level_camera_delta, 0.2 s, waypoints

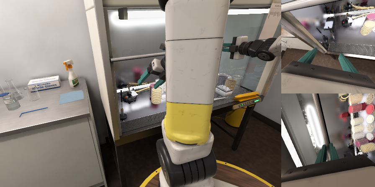R 459 180 887, -36 12 92, 4 99 -11, 13. L 30 300 649, -51 76 40, 86 40 34, 82. Camera 671, -1 48 88, 100 2 0

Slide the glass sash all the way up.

R500485502502500501487 L501508499504496501500
